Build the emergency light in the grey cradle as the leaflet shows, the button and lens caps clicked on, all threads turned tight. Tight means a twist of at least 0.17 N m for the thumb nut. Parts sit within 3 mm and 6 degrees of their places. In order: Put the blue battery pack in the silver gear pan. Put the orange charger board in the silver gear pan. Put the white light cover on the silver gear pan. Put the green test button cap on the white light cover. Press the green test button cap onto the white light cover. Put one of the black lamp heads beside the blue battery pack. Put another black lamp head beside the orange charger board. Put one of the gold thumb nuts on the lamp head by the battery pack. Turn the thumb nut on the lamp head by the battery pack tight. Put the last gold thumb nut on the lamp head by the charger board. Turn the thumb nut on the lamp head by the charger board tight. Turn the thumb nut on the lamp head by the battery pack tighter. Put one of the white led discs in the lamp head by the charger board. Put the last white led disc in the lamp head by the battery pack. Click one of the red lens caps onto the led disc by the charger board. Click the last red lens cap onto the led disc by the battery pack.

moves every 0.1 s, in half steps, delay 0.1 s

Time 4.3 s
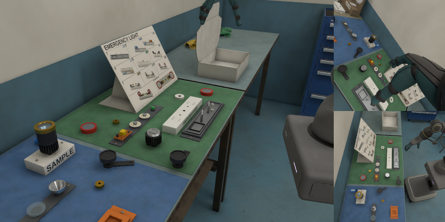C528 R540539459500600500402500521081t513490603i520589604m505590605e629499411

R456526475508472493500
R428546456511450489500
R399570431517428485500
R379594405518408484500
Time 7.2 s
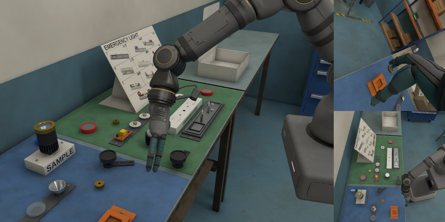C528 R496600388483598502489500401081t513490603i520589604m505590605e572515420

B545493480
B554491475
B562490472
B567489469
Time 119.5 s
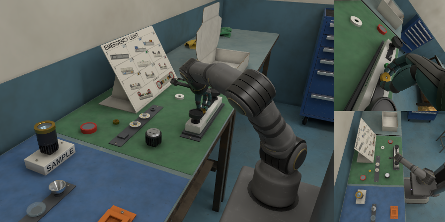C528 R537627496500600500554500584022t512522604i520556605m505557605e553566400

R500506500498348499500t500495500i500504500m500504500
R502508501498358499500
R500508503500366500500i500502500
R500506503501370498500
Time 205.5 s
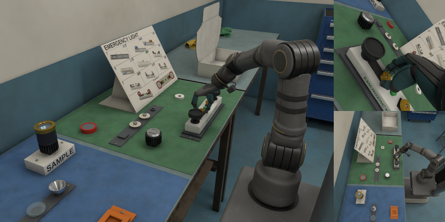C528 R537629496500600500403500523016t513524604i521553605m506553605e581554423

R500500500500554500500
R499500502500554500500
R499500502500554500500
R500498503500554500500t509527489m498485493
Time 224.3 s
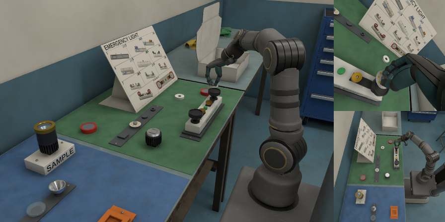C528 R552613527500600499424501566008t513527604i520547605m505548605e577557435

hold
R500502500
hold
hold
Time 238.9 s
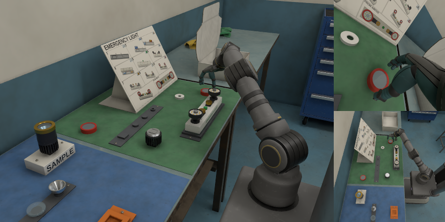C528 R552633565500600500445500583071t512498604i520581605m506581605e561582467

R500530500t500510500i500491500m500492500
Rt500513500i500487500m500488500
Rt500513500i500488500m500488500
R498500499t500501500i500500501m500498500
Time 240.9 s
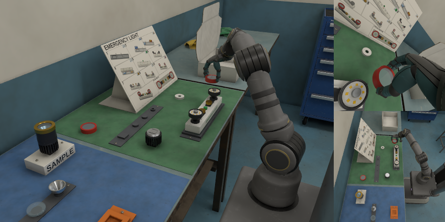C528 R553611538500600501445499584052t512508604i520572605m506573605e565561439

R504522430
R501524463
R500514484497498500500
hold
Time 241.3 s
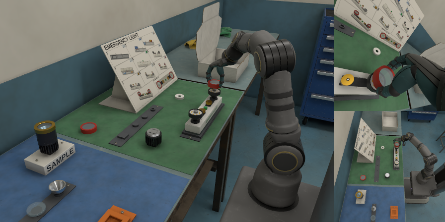C528 R553614529500600500445500584052t512508604i520572605m506573605e571557431

hold
hold
R499508502498500499500
R500516503
R500524503
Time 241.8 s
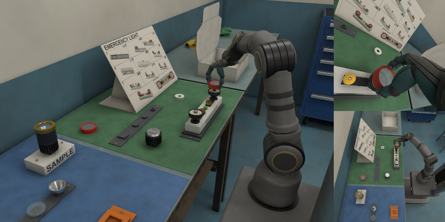C528 R553614529500600499445500583052t512508604i520572605m506573605e572557431

R500526500498500499500
R500524500
R500518500
hold
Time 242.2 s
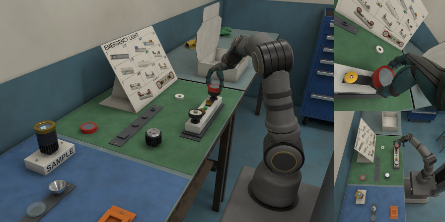C528 R554618529500600498445501583052t512508604i520572605m506573605e570557432

hold
hold
R500504500t503525496i499487499m499488498
R500506500t504538489i498479497m499480495
R500512500t505544485i498475496m499477494
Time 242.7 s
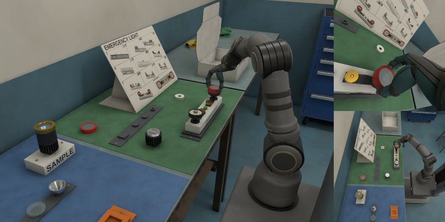C528 R554619529500600498445501583052t512508604i520572605m505573605e570557432

R500518500t505546483i498474495m500476493
R500524500m500476494
R499530502
R500530500
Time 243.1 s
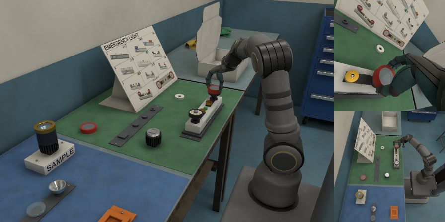C528 R554620529500600499445501583050t513509604i521572605m505572605e570557433

hold
hold
hold
R498514499
R500506500t503536490i498481498m500482497
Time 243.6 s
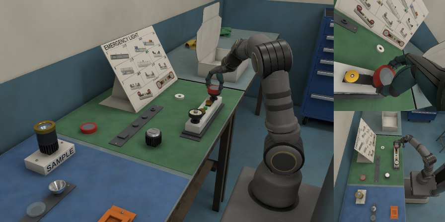C528 R554620529499600500445500583050t513509604i521571605m505572604e570558433

R500502500t501513499i499493500m500494500
R500502500t500499500i500501500m500501500
Rt500499500i500501500m500501500
R498502499t500499500i500501500m500501500
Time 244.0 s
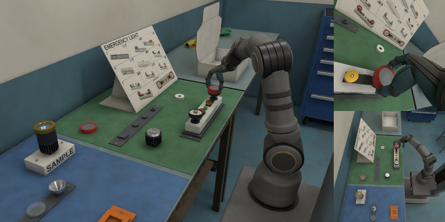C528 R554620529500600499445501583055t513506604i521573605m505574605e570558433

Rt500498500i500502500m500502500
Rt500495499i500505500m500505500
Rt500490499i499510500m500511500
Rt500493500i499507500m500508500
Rt500497500i499502500m500503500
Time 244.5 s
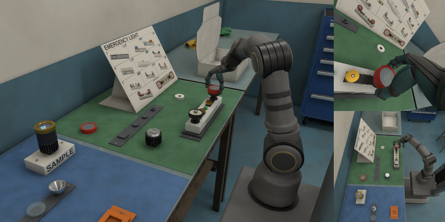C528 R553620529500600498445502583065t513502604i521579605m505579605e570558432

Ri500497500m500497500
R500490500m500496500
R500472500
R482462494t500499500i500501500m500500501
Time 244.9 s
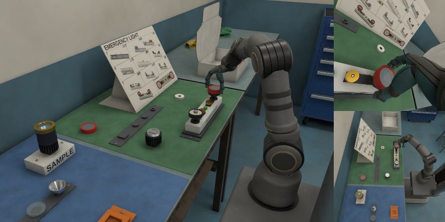C528 R553620529500600498445502583069t513499604i520580605m505581605e570557432

R451464482500496500500
R412480466500492500500m500501500e503494474
R379498453500490500500e495496471
R357512443500488500500t500499501e482500471
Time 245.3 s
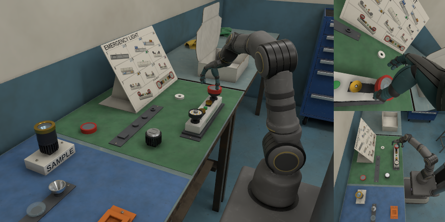C528 R546614525500600498443501582070t513498604i520581605m505581605e572557430

R347520438500486500500e470504474
R344522436502486501500
R344522436502486501500
R343522437502486501500
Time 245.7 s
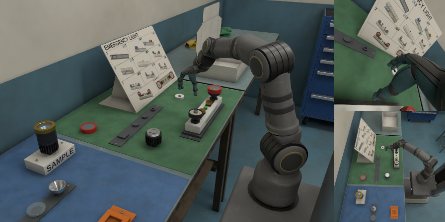C528 R522617516501600499437501578071t513497605i520581605m505581605e568557426

R343522437500486500500
R343524437500486500500
R344524436499486502500
R344524436500486503500e421544484
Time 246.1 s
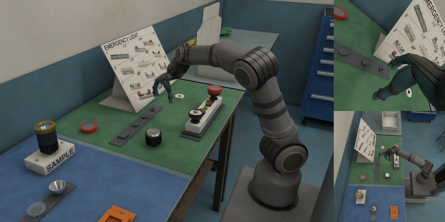C528 R497621506501600499432501573071t513497605i520581605m505581605e558560423

R346524437500486503500
R346524437502486501500
R345524439500486500500
R346524437500486500500
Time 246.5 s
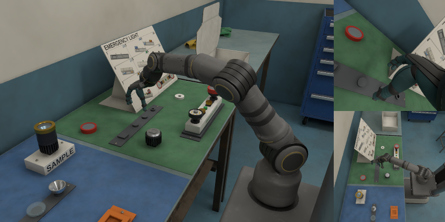C528 R473624495501600500426501567071t513497605i520581605m505581605e545568420

R346524437499486502500
R358522441500488503500
R378518452500490503500
R412512466500492503500
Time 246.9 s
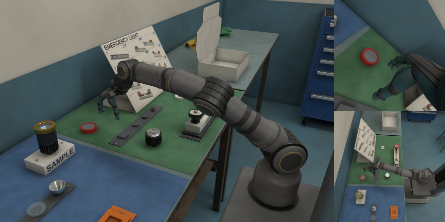C528 R449628485501600500422501562071t513497605i520581605m505581605e533580422

hold
R481502492
hold
hold
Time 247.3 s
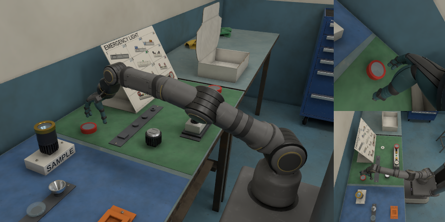C528 R440629482500600500420500560071t513497605i520581605m505581605e528588426

hold
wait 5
B504501500
B514504500
R500500503 B524507500
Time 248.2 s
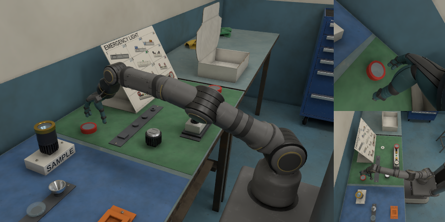C528 R440629482500600500420500560071t513497605i520581605m505581605e528588426

B526507500
B516504500
hold
hold
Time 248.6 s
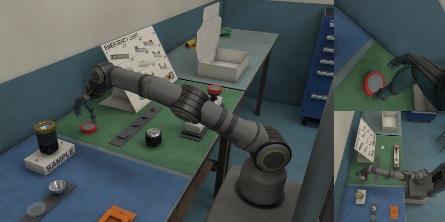C528 R431630484500600500420500560071t513497605i520581605m505581605e519587428

hold
hold
hold
hold
R501526496
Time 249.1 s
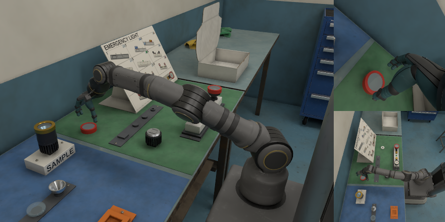C528 R432629484500600500420500560071t513497605i520581605m505581605e520587428

R502550491
R503560490
R502552494t500501499i500497500m500497500
R501534498t500507499i500491500m500491500
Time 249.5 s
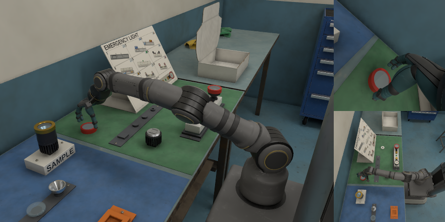C528 R432636482500600500420500560071t513497605i520581605m505581605e519588426

Rt500511500i500488500m500488500
Rt499512500i500488500m500488500
R502500501i500498500
Rt500508500i500499500m500499500
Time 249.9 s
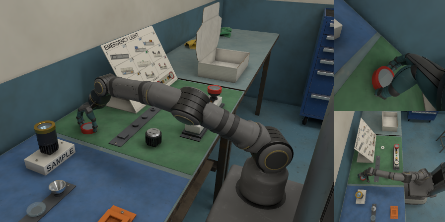C528 R432639482500600500420500560054t513504604i520570605m505571605e519588425

Rt501515500i499495500m500496499
Rt502520498i499491499m500493498
Rm500491498
Rt501520498i499489499m500489498
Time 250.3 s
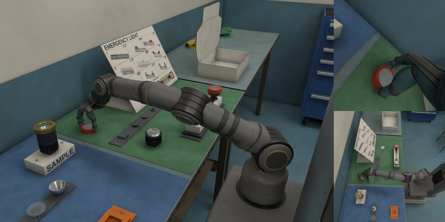C528 R432639482500600500420500560053t513506605i520571605m505572605e519588425

hold
R512488501
R531470499
R567456499
R604452498500502500500
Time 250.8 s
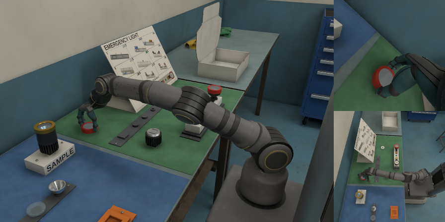C528 R433638482500600500420500560052t513506605i520571605m505571605e520586424

R635454497500504500500
R651458496e603400456
R659462495498504499500
R661462497498504499500
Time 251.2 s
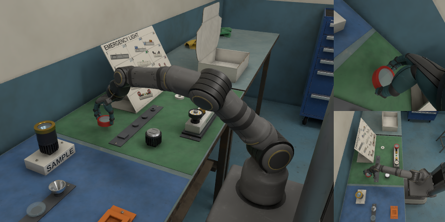C528 R451630482499600500421499561052t513506605i520571605m505571605e532571418

R649466498
R628472496
R606478497498502496500
R592484499498504496500e584476497
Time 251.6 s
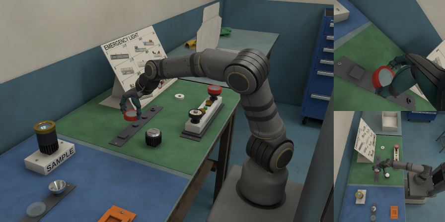C528 R475624481498600500422499562052t513506605i520571605m505571605e553559415

R597484500e554492461
R605480499e529504424
R619470497498504499500
R633460496499504502500e516522396
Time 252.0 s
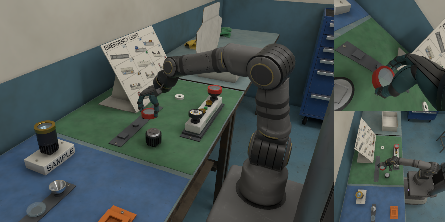C528 R490623481500600499423501563052t513506605i520571605m505571605e564556412

R645456497499504502500e499534395
R651456496499504502500e475544399
R645462497e455548418
R621478496500502500500e451542443
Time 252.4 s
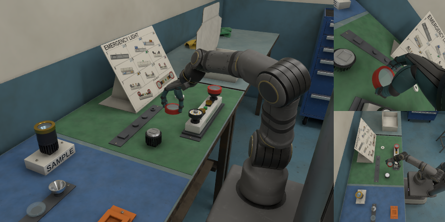C528 R512617481499600499424501565052t513506605i520571605m505571605e565560396

R589492497500502500500e458530467
R554500499e471518485
hold
hold
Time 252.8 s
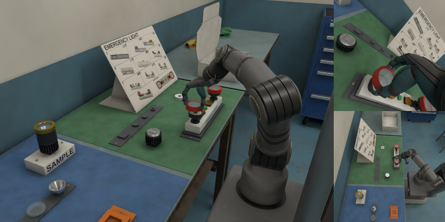C528 R529614480499600499425500566052t513506605i520571605m505571605e559566388

hold
hold
R499506504500500497500
R498514506e486502504
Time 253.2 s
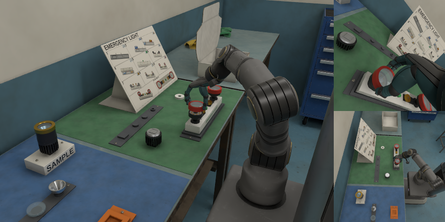C528 R530614480499600498425500566052t513506605i520571605m505571605e558566388

R498522506e482504504
R498526503e480506502
R500522503e482506501
R499516502e483506499
